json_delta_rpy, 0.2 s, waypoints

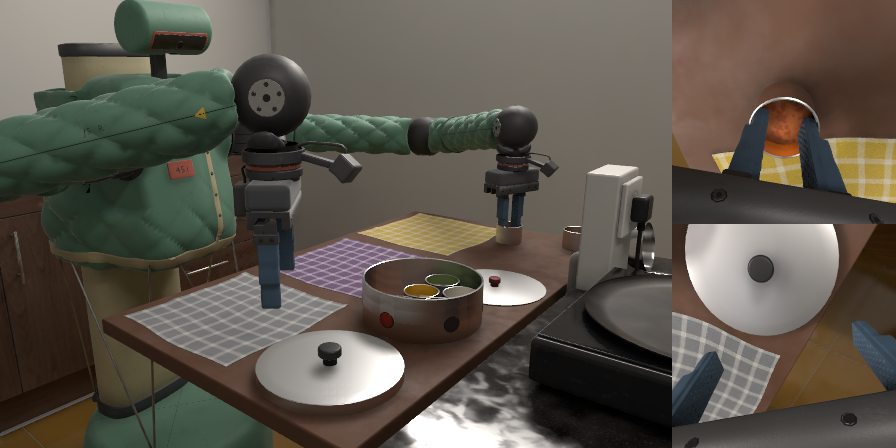R 789 -471 913, 0 0 -100, 50 -87 0, 110. L 858 230 819, 0 0 -100, -50 -87 0, 26. Base. Camera 1189 -959 1146, -53 81 -26, 84 54 -2

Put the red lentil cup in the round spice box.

{"right": {"position": {"x": 0.2, "y": -0.1, "z": -0.2}}, "left": {"grip": 0.30}}
